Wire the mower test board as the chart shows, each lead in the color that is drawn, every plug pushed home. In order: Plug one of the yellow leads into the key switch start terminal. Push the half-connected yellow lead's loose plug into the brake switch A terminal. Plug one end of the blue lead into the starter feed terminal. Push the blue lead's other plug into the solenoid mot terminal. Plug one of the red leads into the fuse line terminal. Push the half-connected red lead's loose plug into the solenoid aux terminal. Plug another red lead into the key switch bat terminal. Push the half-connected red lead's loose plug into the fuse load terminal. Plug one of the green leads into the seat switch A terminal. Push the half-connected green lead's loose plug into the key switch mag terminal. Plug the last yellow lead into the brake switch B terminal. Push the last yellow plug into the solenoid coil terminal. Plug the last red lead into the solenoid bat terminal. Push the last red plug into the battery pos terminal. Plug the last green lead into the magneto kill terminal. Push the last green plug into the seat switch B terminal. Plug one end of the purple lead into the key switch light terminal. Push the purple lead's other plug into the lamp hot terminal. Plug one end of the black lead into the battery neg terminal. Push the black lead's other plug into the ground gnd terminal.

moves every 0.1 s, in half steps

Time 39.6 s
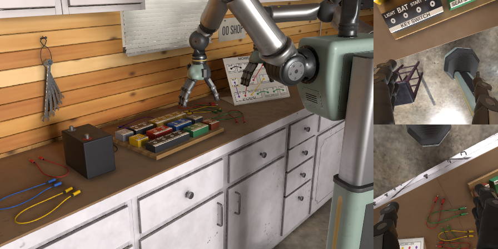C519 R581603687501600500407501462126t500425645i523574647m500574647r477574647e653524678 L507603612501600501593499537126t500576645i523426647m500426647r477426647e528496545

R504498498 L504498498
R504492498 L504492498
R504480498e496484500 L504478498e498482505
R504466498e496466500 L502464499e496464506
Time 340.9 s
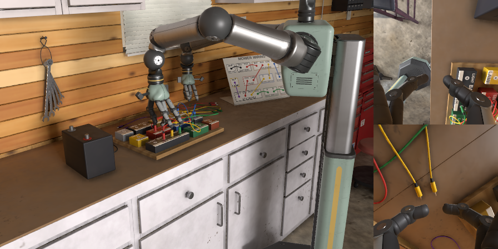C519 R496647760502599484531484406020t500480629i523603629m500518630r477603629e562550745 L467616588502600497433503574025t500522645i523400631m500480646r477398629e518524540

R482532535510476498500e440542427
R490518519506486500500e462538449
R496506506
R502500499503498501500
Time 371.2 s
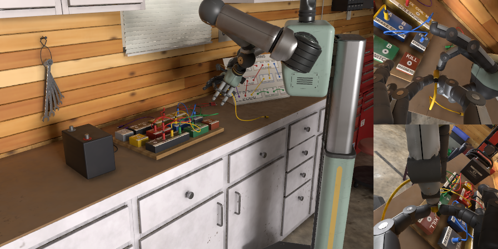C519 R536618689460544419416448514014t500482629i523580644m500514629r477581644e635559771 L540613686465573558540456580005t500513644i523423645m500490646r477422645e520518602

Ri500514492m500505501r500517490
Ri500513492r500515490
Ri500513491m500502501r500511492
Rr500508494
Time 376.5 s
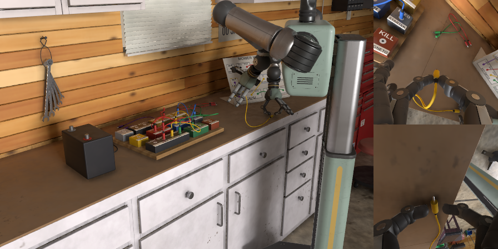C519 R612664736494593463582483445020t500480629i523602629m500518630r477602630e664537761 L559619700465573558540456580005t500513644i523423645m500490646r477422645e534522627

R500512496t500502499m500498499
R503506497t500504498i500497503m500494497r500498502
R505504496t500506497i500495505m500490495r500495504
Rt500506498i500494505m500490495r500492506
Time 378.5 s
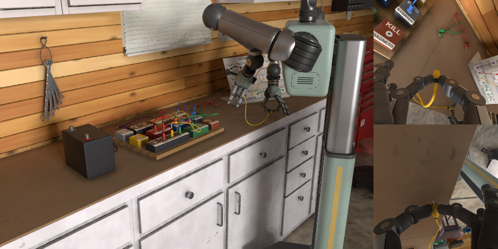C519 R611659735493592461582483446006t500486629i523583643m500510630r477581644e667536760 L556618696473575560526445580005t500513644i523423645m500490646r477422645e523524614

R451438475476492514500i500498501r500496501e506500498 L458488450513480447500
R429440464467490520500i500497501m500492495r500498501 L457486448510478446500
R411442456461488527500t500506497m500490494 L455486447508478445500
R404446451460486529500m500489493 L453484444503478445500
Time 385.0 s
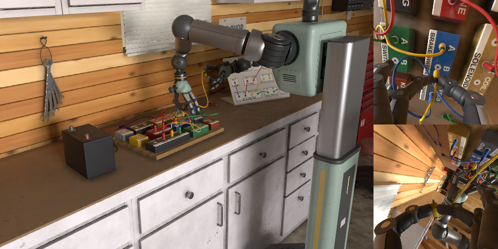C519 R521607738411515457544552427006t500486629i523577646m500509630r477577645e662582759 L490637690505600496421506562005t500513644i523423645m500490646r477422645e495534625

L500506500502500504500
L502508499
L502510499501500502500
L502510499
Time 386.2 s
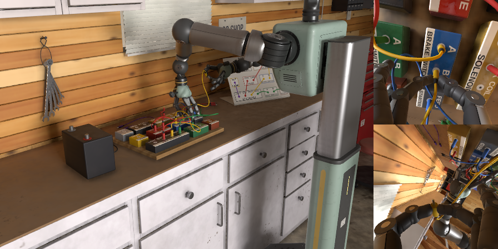C519 R521607738411515457544552427006t500486629i523577646m500509630r477577645e662582759 L490643691503600497421504562005t500512644i523423645m500490646r477422645e494537626

L500518496
L500518496
hold
L501512497
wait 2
L501506497t500480490i500497499m500531482r500498499
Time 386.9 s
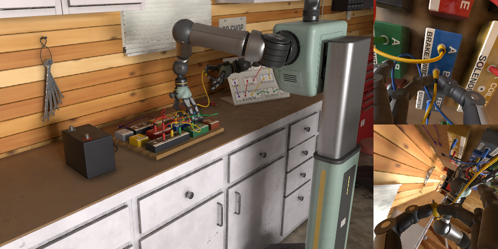C519 R521607738411515457544552427006t500486629i523577646m500509630r477577645e662582759 L490644691503600497421504562005t500512644i523423645m500490646r477422645e494538626

L501502497t500491496i500490495m500516492r500488493
L501498497t500504500i500482490m500498499r500486492
L501494497t500509501i500483489m500491501r500479486
L500492494t500510501i500487491m500490501
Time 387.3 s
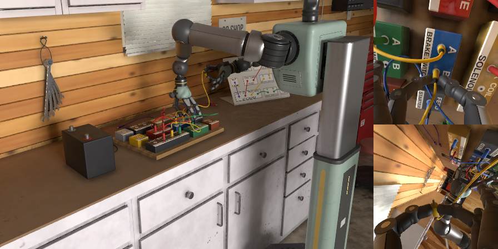C519 R521607738411515457544551427006t500486629i523577646m500509630r477577645e662582759 L490643691503600497421504562011t500515644i523407637m500486646r477408637e494538626

L496488491t500508501i500490492m500491501r500490492
L491478484t500504500i500494495m500497500r500495496
L486468477t500501500i500496497
L483452474504504500500r500499499
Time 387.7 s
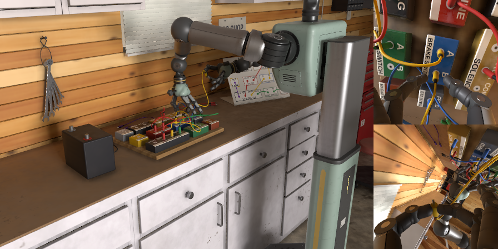C519 R521607738411515457544552427006t500486629i523577646m500509630r477577645e662582759 L488640689503600497421504562026t500522645i523399630m500479647r477397629e494535622

L484436476510510503500
L488422486518518508500
L495418498527530513500
L504418516536542520500
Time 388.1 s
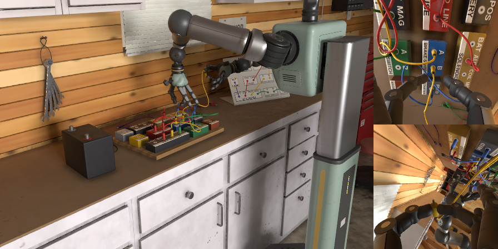C519 R521607738411515457544552427006t500486629i523577646m500509630r477577645e662582759 L485624686498599510431491572025t500522645i523397629m500479647r477398629e492527607

L513416531543552526500
L519420542543558530500
L524426548539560532500e503490449
L530430557531562535500
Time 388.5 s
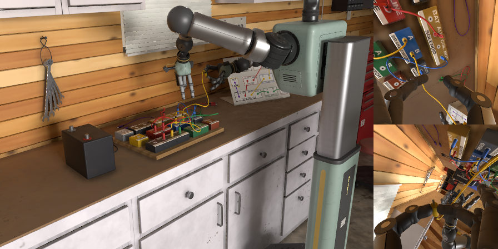C519 R521607738411515457544552427006t500486629i523577646m500509630r477577645e662582759 L487608694489591540465459584025t500522645i523397629m500479647r477397629e492524591

L533432564527566539500
L535438570522566538500
L539446575515568537500
L544452581511572539500e509478548
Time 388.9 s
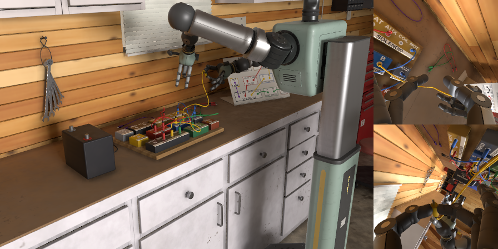C519 R521607738411515457544552427006t500486629i523577646m500509630r477577645e662582759 L496592711492578562529442576025t500522645i523397629m500479647r477397629e493521593

L547460584508572536500e512476560
L551472583506570530500e512486571
L553484582506568526500e514492576
L550498568506560521500
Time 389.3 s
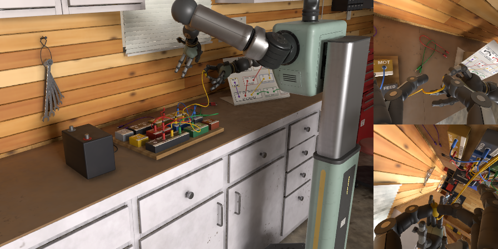C519 R521607738411515457544552427006t500486629i523577646m500509630r477577645e662582759 L507586730509575566576452545025t500522645i523397629m500479647r477397629e496517607

L544508549504546516500
L532514526503528507500
L520516507502514504500
L510510498
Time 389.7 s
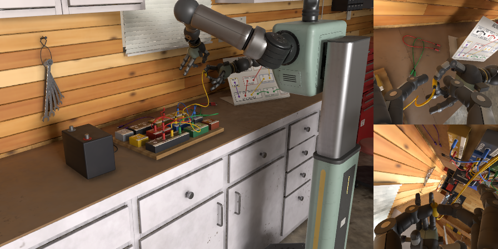C519 R521607739411515457544551427006t500486629i523577646m500509630r477577645e662582759 L514589738518574564587457524025t500522645i523397629m500479647r477397629e497518616

hold
hold
hold
hold
L503504497
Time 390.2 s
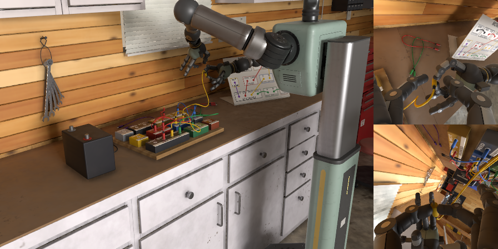C519 R521607738411515457544552427006t500486629i523577646m500509630r477577645e662582759 L515590738519574564588458523025t500522645i523397629m500479647r477397629e497518616

L507512495502500499500
L511522495
L513530495503498501500
L517534493504498500500
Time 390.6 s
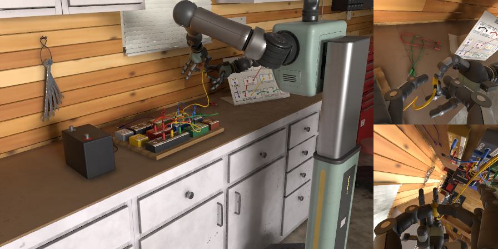C519 R521607738411515457544552427006t500486629i523577646m500509630r477577645e662582759 L517595737518573565588458523025t500522645i523397629m500479647r477397629e496520616

L519532492
L515526489
L513518490t500498500m500502500
L510512492m500503499
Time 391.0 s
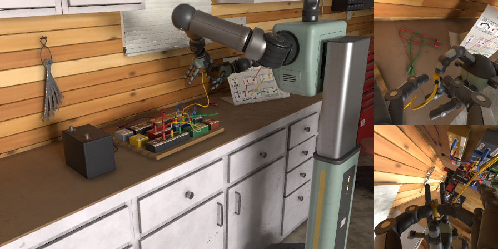C519 R521607738411515457544552427006t500486629i523577646m500509630r477577645e662582759 L520601736518573566587457523024t500521645i523397629m500480646r477397629e495523616

L506506493t500492498i500502502m500512496r500504503
L502502495t500498500i500501500m500502500r500500501
Lt500494498i500501501m500507498r500501501
Lt500502501i500499499m500496502r500498499
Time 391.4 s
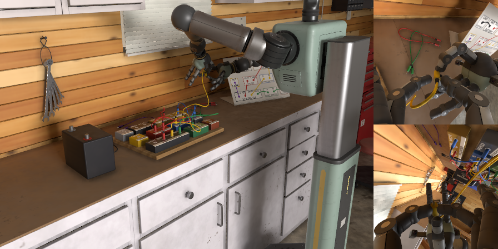C519 R521607738411515457544552427006t500486629i523577646m500509630r477577645e662582759 L520602735519573566587457523012t500517644i523400632m500487645r477399630e495524616

Lt500500501m500498502r500499499
Lt500497501m500501502
hold
Lt500495500m500505500
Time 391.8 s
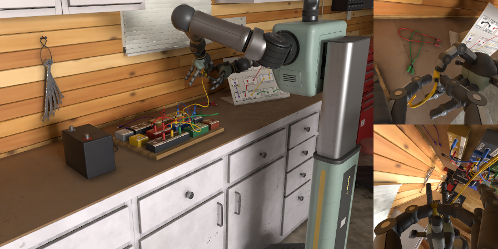C519 R521607738411515457544552427006t500486629i523577646m500509630r477577645e662582759 L520602736519573566587457523011t500516645i523399631m500487647r477398629e495524616

Lt500501500m500506500
Lm500503500
Lt500491496i500499499m500514493r500502502
Lt500480491i500502502m500525485r500505504
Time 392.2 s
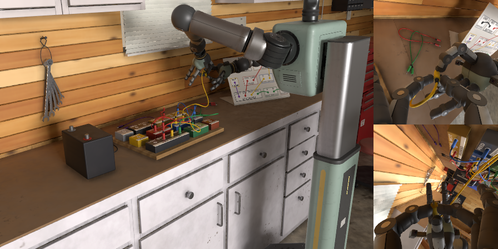C519 R521607738411515457544552427006t500486629i523577646m500509630r477577645e662582759 L520602735518573566587457523007t500515645i523400631m500490646r477398630e495524616

Lt500474487i500505504m500534478r500506505
Li500507506r500506505
Li500507506r500506505
Lt500479490i500507505m500530482r500507505
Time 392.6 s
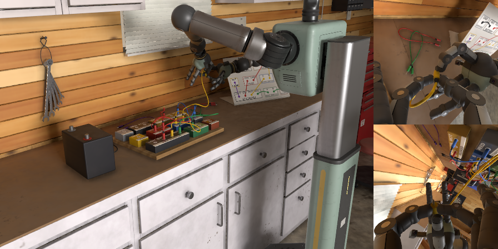C519 R521607738411515457544552427005t500486629i523577646m500509630r477577645e662582759 L520602736519573566587457523005t500513644i523407637m500491646r477406636e495524616

Lt500485493m500522488r500507504
Lt500490496i500504502m500515493r500507504
Lr500507504
L502496499m500516493r500507504
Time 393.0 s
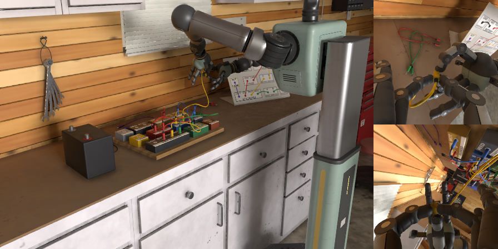C519 R521607738411515457544551427005t500486629i523577646m500509630r477577645e662582759 L520602736519573566587457523006t500513644i523416643m500490646r477414641e495524616

Li500496497r500507504
Lr500507503
hold
hold
hold
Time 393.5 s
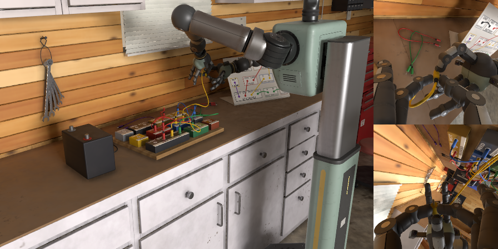C519 R521607738411515457544551427006t500486630i523577646m500509630r477577645e662582759 L520602736518573566587457523006t500513644i523417644m500490646r477422644e495524616

hold
Lm500517492r500500501
Rt500506496i500501499m500491495r500501500
Rt500507495m500490494 Lt500488495m500519491
Rt500508495m500489493 Lt500493498i500497498m500511496r500501500
Rt500509494m500487492 Lt500499500i500499500m500501500r500500499
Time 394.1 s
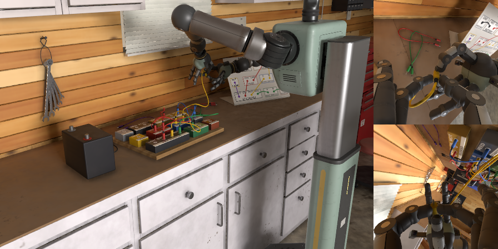C519 R521607738411515457544551427006t500486629i523578645m500509630r477578645e662582759 L520602736518573566587457523007t500514645i523417644m500489646r477423645e495524616

Rt500510494m500486491 Lt500501500m500499500
Rm500485491
Rt500508495i500499501m500489493r500499500 Lt500501499m500500499
Rt500505497m500493496 Lt500501499i500501501m500500499
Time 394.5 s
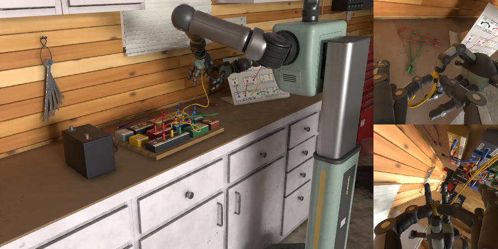C519 R521607738411515457544551427005t500486629i523578645m500509630r477577645e662582759 L520601736518573566587457523011t500515645i523416643m500487647r477422644e495524616

Lt500505500i500497498m500495500r500495498
Li500497498m500494500
Rr500501500 Lt500503500m500495500
Lt500501500i500490494m500498500r500490494
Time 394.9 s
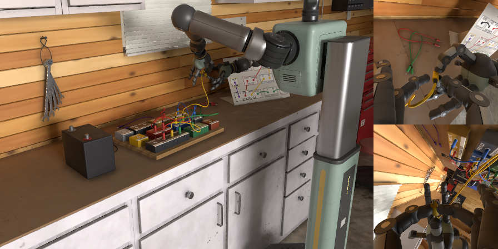C519 R521607738411515457544551427006t500486629i523577646m500509630r477577645e662582759 L520601736518573566587457523020t500519645i523417644m500482646r477417642e495524616

Li500485489r500488492
Li500487491r500488492
Lt500501500r500491494
L502500499i500489491r500494496
